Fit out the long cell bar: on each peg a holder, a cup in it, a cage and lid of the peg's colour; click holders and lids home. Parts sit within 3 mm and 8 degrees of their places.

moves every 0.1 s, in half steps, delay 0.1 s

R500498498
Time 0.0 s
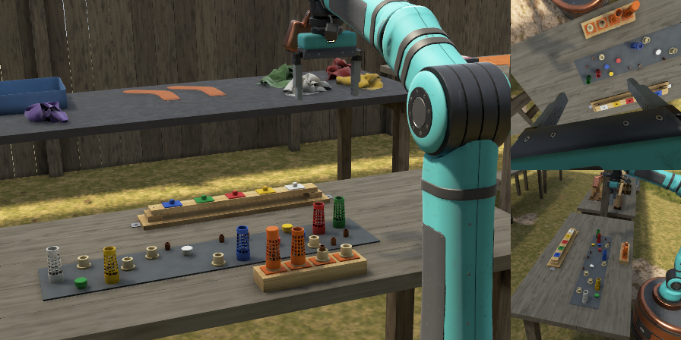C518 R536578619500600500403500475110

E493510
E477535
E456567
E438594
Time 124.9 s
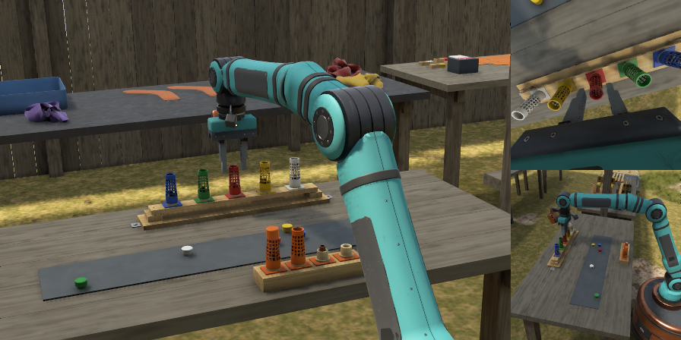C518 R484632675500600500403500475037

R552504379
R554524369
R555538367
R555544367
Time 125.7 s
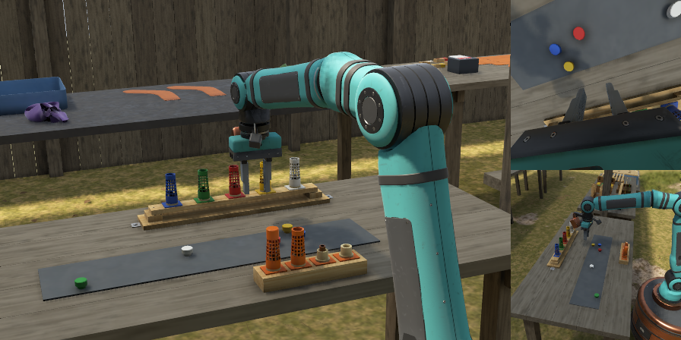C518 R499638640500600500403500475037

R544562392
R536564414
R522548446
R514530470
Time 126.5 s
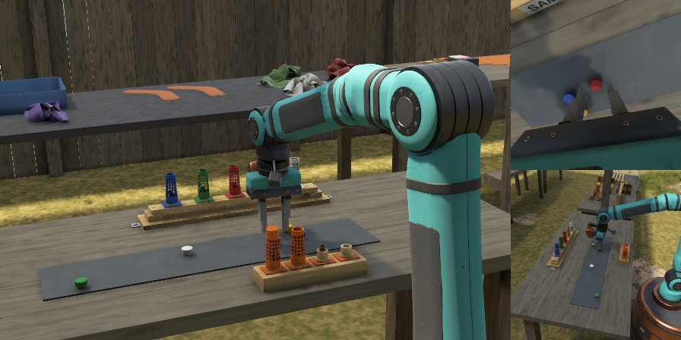C518 R507651619500600500403500475037

R500514498
R500528498
R500534498
R502528499
R502516499
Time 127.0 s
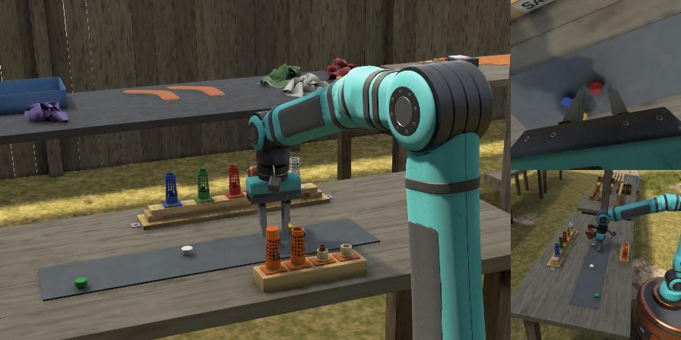C518 R507654619500600500403500475037

hold
R500502498
R500500498500500502463
hold
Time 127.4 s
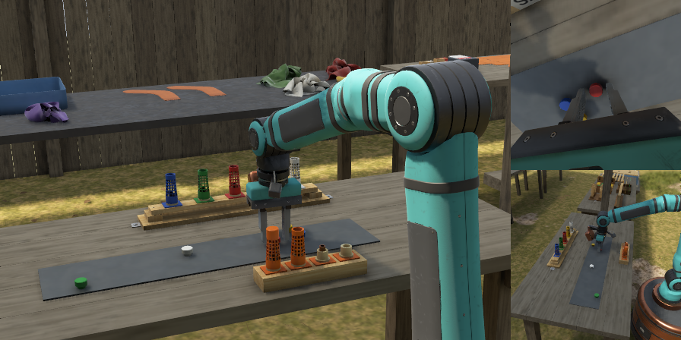C518 R507657619500600500403500475037

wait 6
R500498498
hold
hold
R492470516
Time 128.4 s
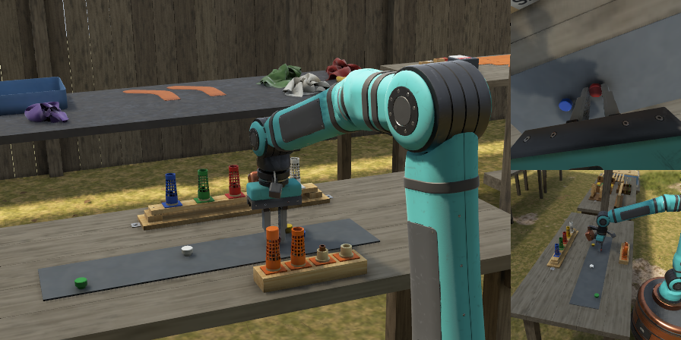C518 R507657619500600500403500475021

R484442537
R473420565
R465414588
R459418603
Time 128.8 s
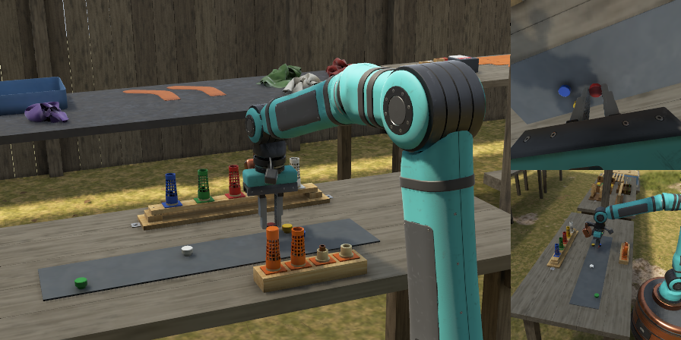C518 R505649625499600500403499475021

R455420612
R454426616
R453430618
R453434620
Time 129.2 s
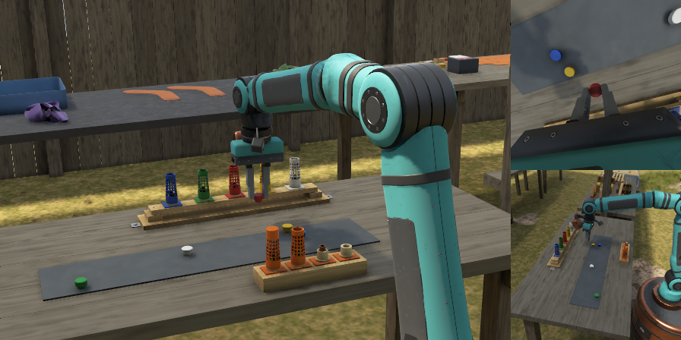C518 R498637642500600500403500475021

R450438623
R449442625
R449450625
R454466614
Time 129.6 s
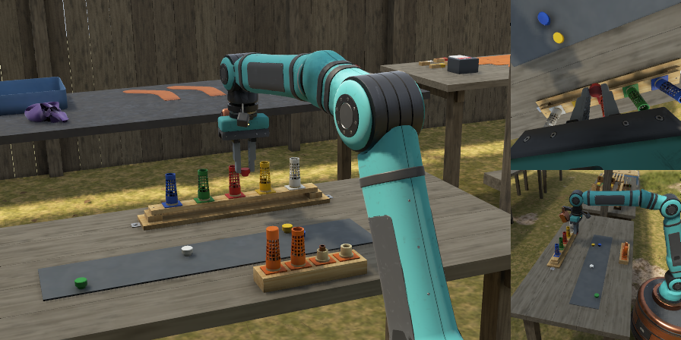C518 R490628661500600500403500475021

R460484599
R474494568
hold
R497498514
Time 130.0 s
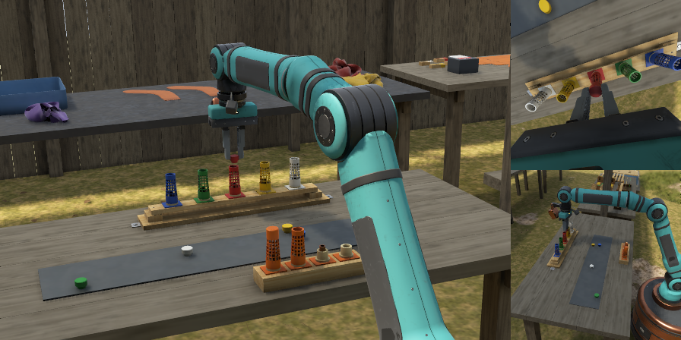C518 R484626675500600499403500475021

hold
hold
hold
hold
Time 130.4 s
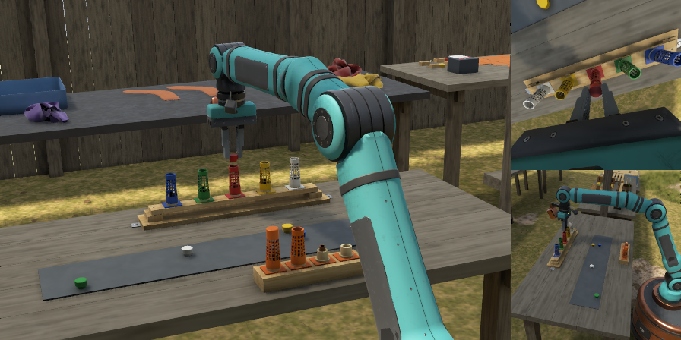C518 R484625676500600500403500475021

R500500500
R500504502
R500510502
R500514500
R502520499
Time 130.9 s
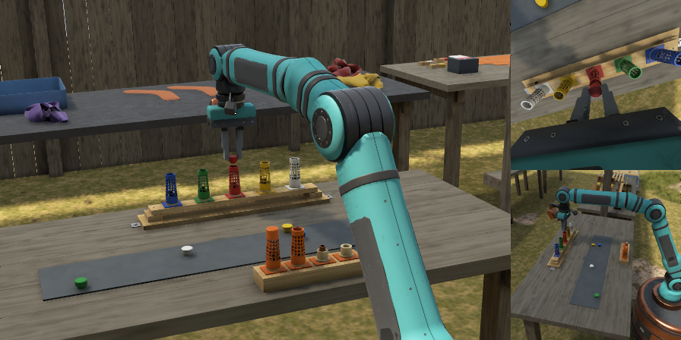C518 R484627677500600500403500475021

R503526497
R503534497
R503536497
R502528499
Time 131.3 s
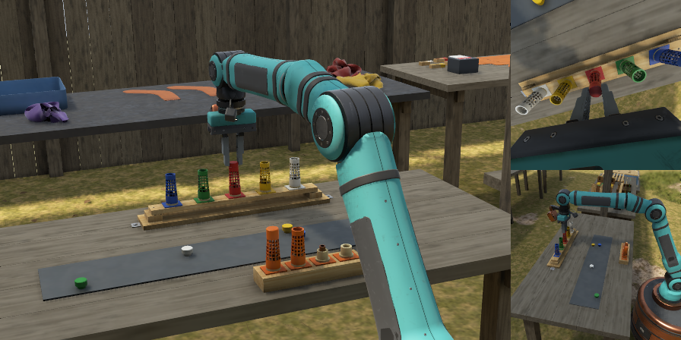C518 R484630677500600500403500475021

R500528500
hold
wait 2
R500512500
R500500500
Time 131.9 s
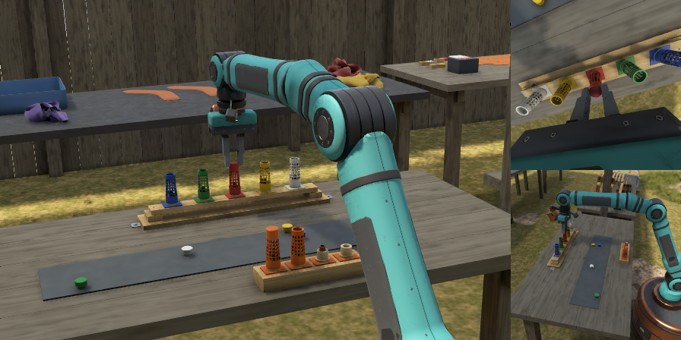C518 R484630677499600500403500475021

R500498500
hold
R500496498
hold
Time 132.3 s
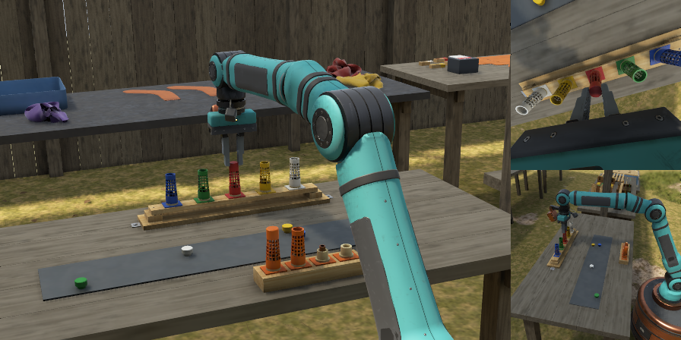C518 R484630677500600499403500475021

hold
R500496498500500500515
hold
hold
R502498499
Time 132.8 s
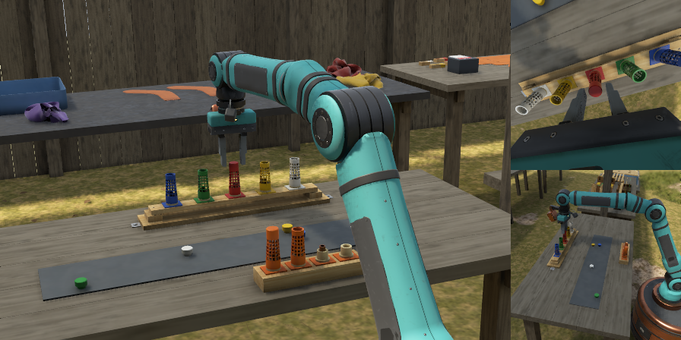C518 R484630677500600500403500475036

hold
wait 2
R513470483
R527448466
R552450435
